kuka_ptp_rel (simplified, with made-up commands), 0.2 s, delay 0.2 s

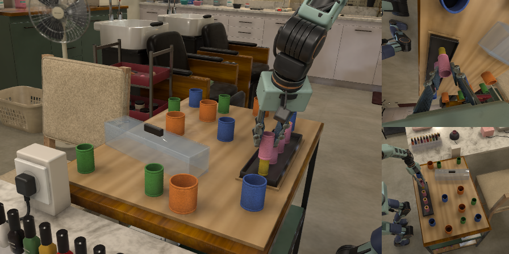R joints 2 25 42 127 -57 56 141, 403 99 108, 23 -40 -89, 87 49 0, 30. Torso joints 306. Base. Camera 231 885 443, 40 -84 -37, -90 -44 4

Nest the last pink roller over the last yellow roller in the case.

PTP_REL {A1 -1.29, A2 2.00, A3 -1.51, A4 0.25, A5 -2.33, A6 -0.91, A7 2.50}
GRIP(0.0)
